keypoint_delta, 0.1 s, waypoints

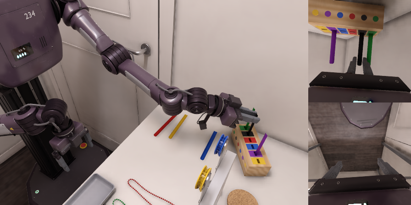R -284 672 472, 13 99 -8, 50 0 87, 110. L 321 517 509, 94 34 -1, 1 0 100, 18. Camera 663, -1 66 75, 100 1 0

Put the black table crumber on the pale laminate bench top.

R500499500500501500500501500 L500499500500501481500501517
